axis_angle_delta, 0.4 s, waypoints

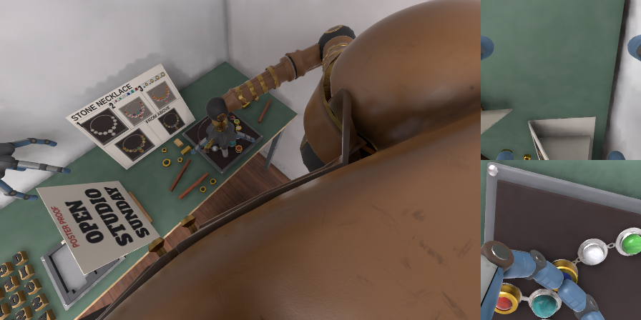R 451 -221 33, 0 1 -100, 91 -42 0, 1, tips 0 -11 157, 146 0 158, 0 10 157, -146 0 158. L 736 418 168, 2 -21 -98, 68 72 -13, 190, tips 0 105 179, 105 0 179, 0 -105 179, -105 0 179. Base. Camera 80 -34 812, 32 -25 -92, -61 -79 0

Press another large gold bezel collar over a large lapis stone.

right position: 0.2 -0.1 0.1; rotation: -0.75 -0.01 -0.67 0.2; gripper: 1.2; thumb: 0.0 -0.7 0.4; index: 0.0 0.0 0.0; middle: 0.0 0.7 0.5; ring: 0.1 0.0 0.1
left position: 0.2 -0.1 -0.1; rotation: 0.77 0.64 -0.01 0.1; gripper: 19.0; thumb: 0.0 0.0 0.0; index: 0.0 0.0 0.1; middle: 0.0 0.0 0.1; ring: 0.0 0.0 0.1
base: 0.0 0.0 0.0
